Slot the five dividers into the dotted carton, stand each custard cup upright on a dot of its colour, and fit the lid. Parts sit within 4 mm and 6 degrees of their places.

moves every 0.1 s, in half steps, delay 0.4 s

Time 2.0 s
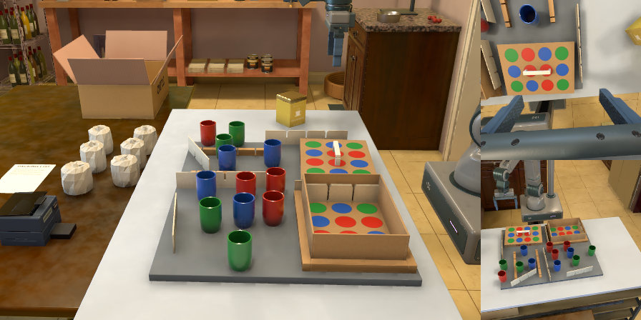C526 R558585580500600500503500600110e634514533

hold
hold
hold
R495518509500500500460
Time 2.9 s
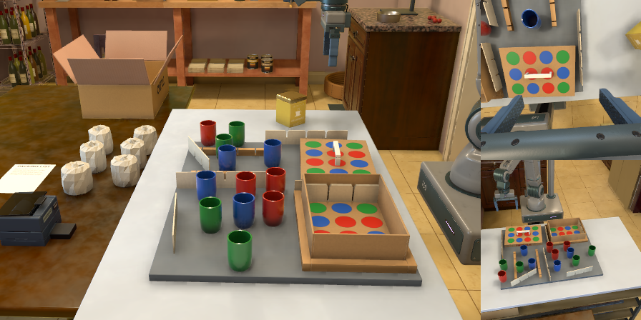C526 R557586580499600501503499600086e630515534

R474600546
R476590542
R482568534500500500500
R487544521
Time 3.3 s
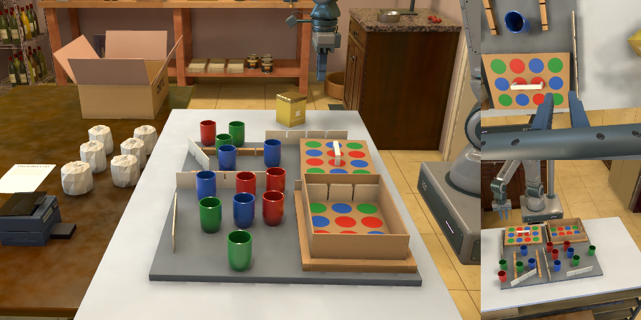C526 R552604589500600500502500600014e618519542

R495520509
R499506503
hold
hold
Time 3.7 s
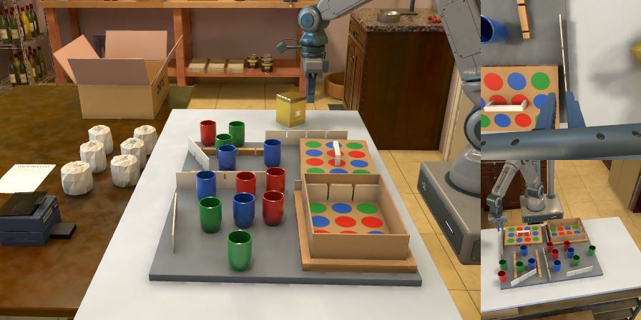C526 R547621597500600500502500600013e609524549

hold
R500514500
R501534502
R499562503
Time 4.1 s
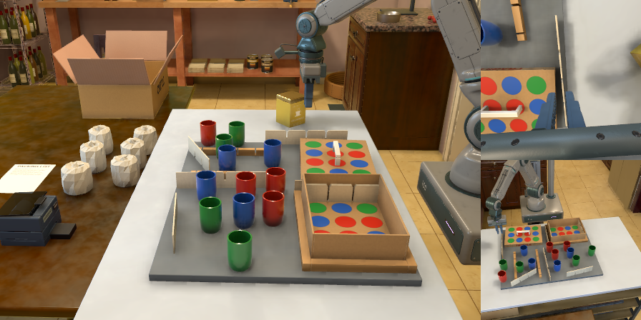C526 R547623597500600500502500600013e609524549

R500580504500498500500
R501582502
R503572501
R500552500
R500534500
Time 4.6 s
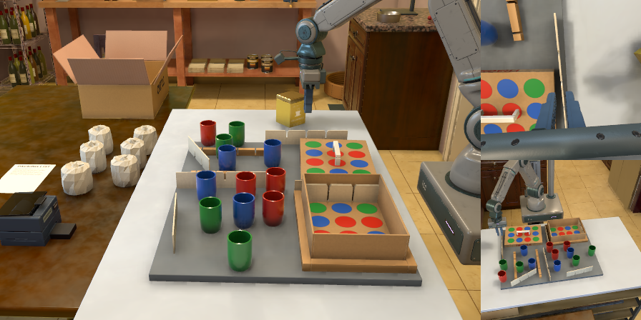C526 R547631598500600500502500600013e605527552

R499516498
hold
hold
hold
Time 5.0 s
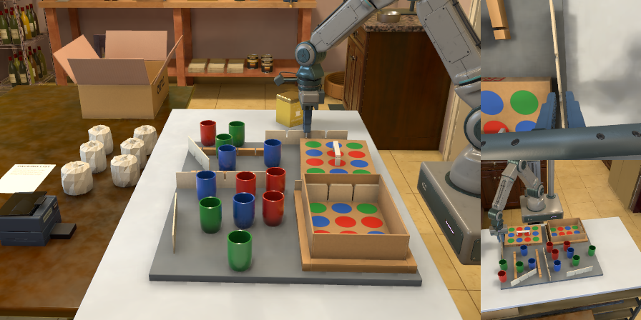C526 R547644598500600500501500600013e600531555

R500500500500500500497
hold
R500500500500500500497
hold
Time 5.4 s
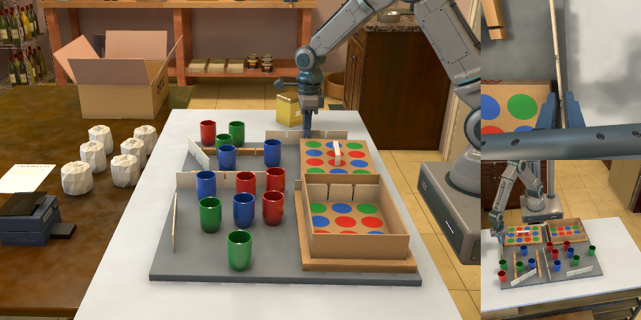C526 R547646598500600500501500600013e600531556

R500500500500500500497
hold
R500496500
R500482500
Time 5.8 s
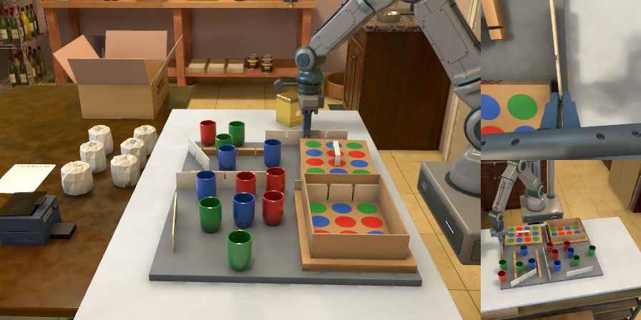C526 R547646598500600500501500600005e600531556

R500460500
R500430500500500500507
R501406497
R500396485500496500500
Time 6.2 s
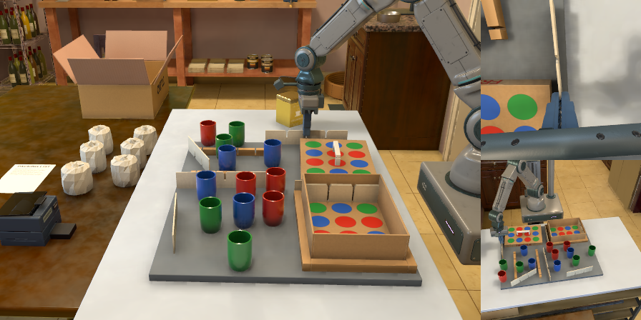C526 R547646598500600500501500600002e600531555

R502406464500488500500
R502442428500476500500
R503476399499468498500
R503496382499462498500
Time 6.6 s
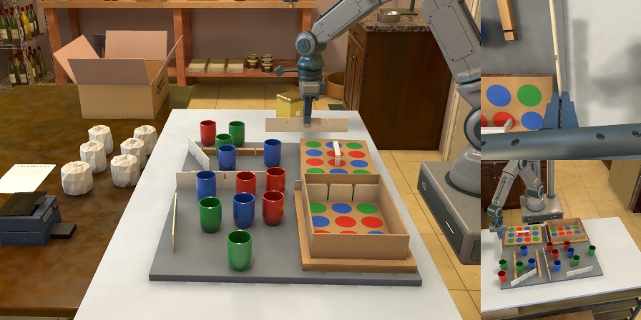C526 R547630597499600500501500600002e608525550

R504500379500462500500
R506500378498462501500
R506500378498462501500
R505500381499462498500
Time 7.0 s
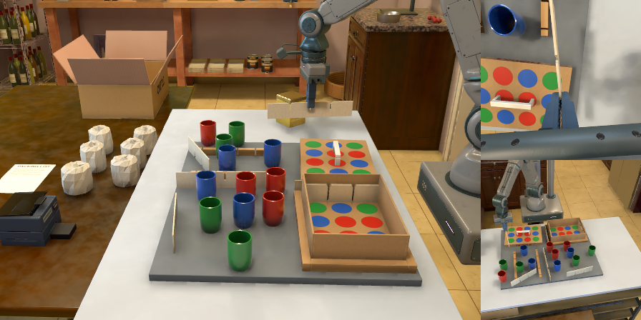C526 R547620582500600500483500599002e615520541

R505500381499462498500
R505500381500462500500
R504500379498462501500
R504500379498462501500
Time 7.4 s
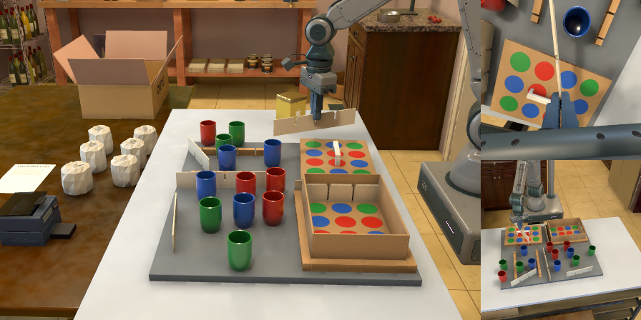C526 R548620557499600500457500590002e621517533

R505500381497462499500
R505500381500462500500
R505500381500462500500
R502500380500462500500
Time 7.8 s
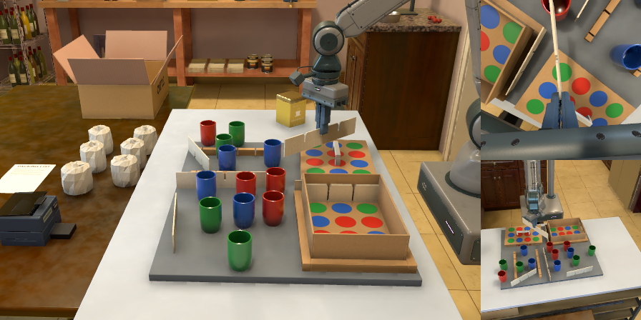C526 R548620532500600500435500576002e624515527

R503500382497462499500
R504508386498462501500
R504514394498464501500
R504518420500474500500
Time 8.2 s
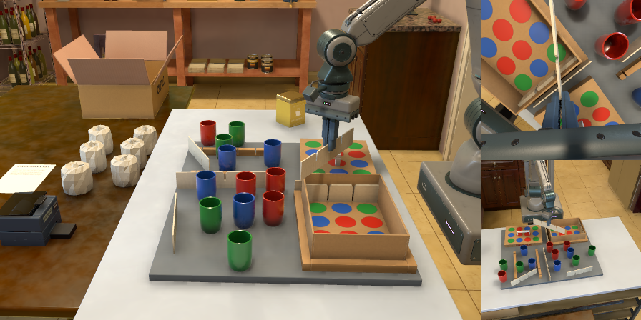C526 R549620508500600500417500555002e622516523

R501518450500482500500
R502512478
hold
hold
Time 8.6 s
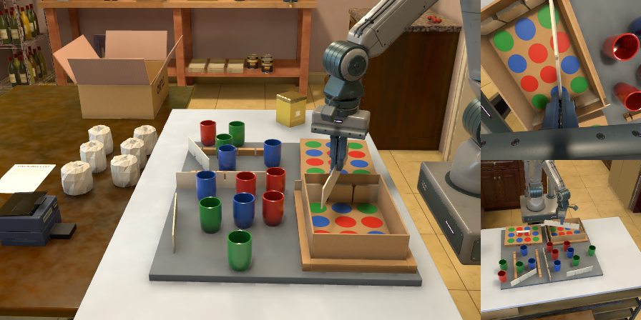C526 R550621487500600500406500535002e618517520

hold
hold
hold
hold
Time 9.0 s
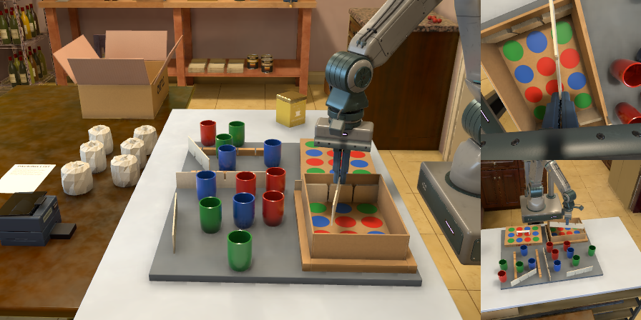C526 R550624480500600500404500527002e614518518

R499500503
hold
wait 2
R498506496
R496514495
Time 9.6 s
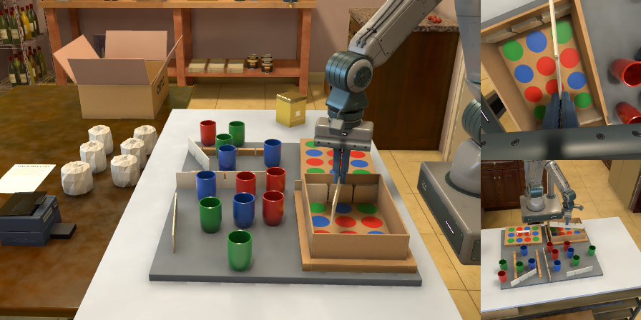C526 R550624481500600500404500527002e614518518

R496522495500498500500
R497522499500494500500
R500520500500484500500
R500518500500474500500
R500518500500470500500
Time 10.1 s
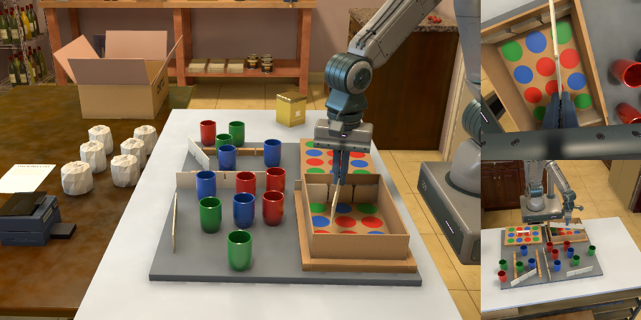C526 R549626480500600500404500527002e612519518

R500518500500470500500
R500518500500480500500
R500518500
R500520500
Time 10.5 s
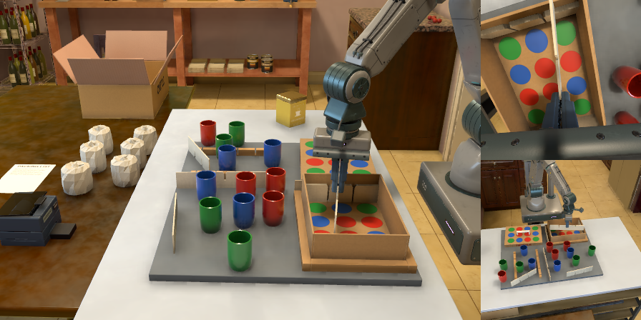C526 R549630480500600500401500514002e609520518

R501522502
R501528502
R500534500
R500536500
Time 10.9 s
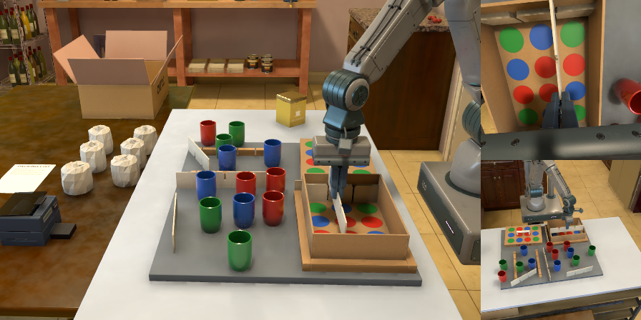C526 R549634480500600500400500503002e607521518

R500532500
R500526500
R500522500
R500514500
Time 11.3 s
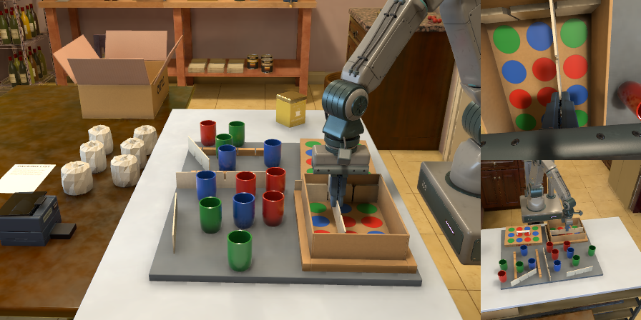C526 R549640480500600500400500503002e603523517

hold
hold
R500502500500500500512
hold
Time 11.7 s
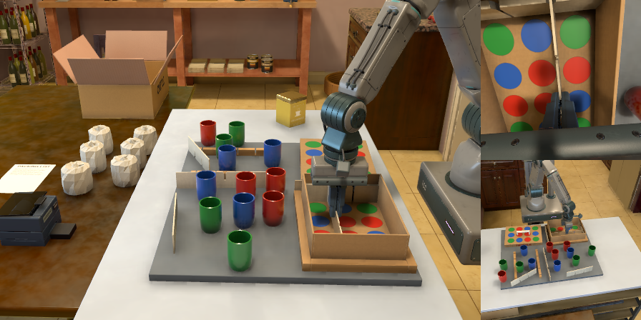C526 R549645480500600500400500503002e600525517

hold
hold
R503490501
R503472501
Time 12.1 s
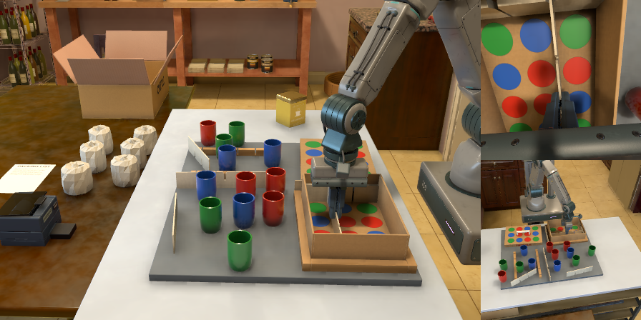C526 R549645480500600500400500503014e600525517

R501448502500506500500
R498430501500516500500
R493428505500526500500
R487434510500534500500
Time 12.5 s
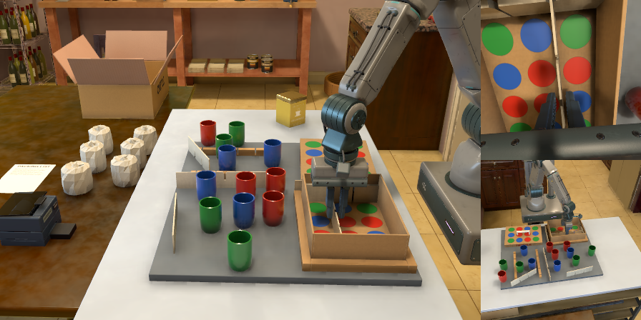C526 R549644480500600500400500503014e600525517

R477446518499538498500
R468456526500540500500
R457470533500540500500
R448482541500540500500
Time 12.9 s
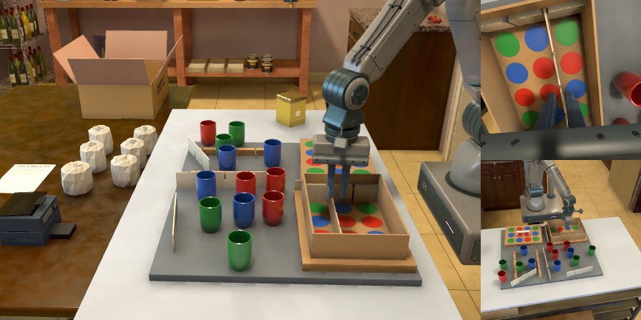C526 R548631481500600500401500516014e608521518

R439494547500540500500
R435500551500538500500
R433500552500538500500
R433500552500538500500
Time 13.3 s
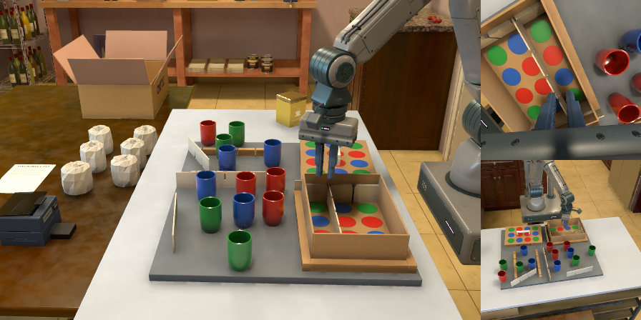C526 R541622486500600500410500543014e611520519

R433502552500540500500
R433502552500540500500
R433502552501540502500
R434502554501538502500
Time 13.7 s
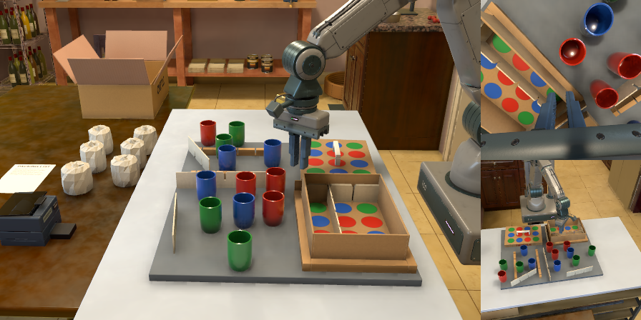C526 R528622497500600500425500566014e604523521

R435502553500538500500
R433502552500540500500
R433502552500540500500
R433500552501538502500
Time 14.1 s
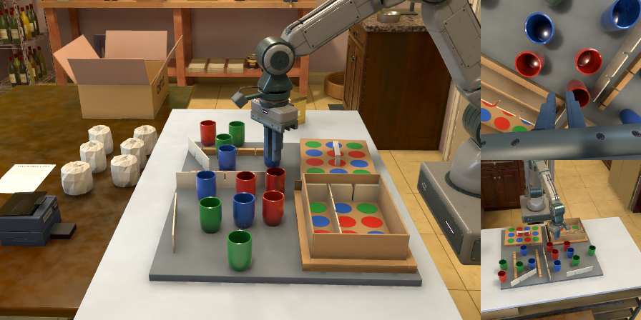C526 R513622509500600500449500586014e593529523

R435500551501538502500
R438502550501538502500
R448502541500530500500
R463502531500522500500
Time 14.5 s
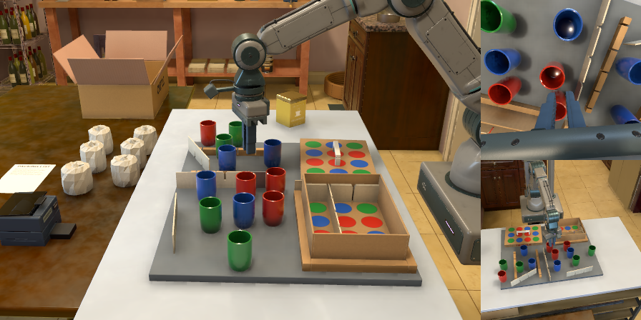C526 R500622520500600499474501597014e583537526

R480500515500512500500
R493500505
hold
R500500500
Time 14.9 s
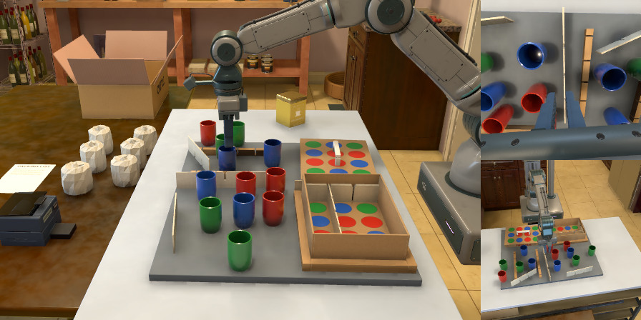C526 R490623528500600499494501600014e576544527

hold
R500508500
R500524500
R500550500500502500500
R499578498
R499588498
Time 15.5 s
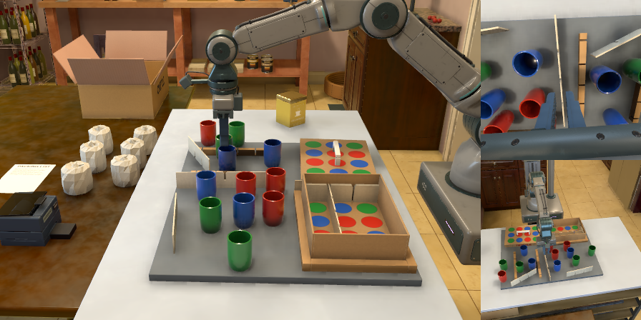C526 R488623529500600499498501600014e574546528

R500584500
R500564500
R500546500
R500526500
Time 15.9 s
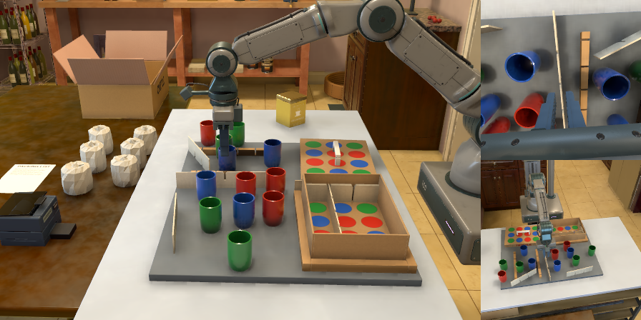C526 R488635529500600499499501600014e571550528

hold
hold
hold
hold
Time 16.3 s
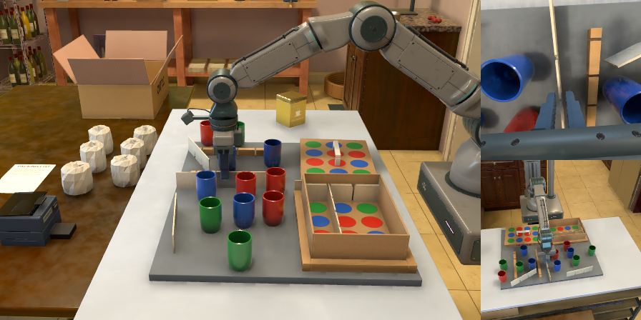C526 R488647529500600499499501600014e569553528

R500500500500500500497
hold
R500500500500500500497
hold
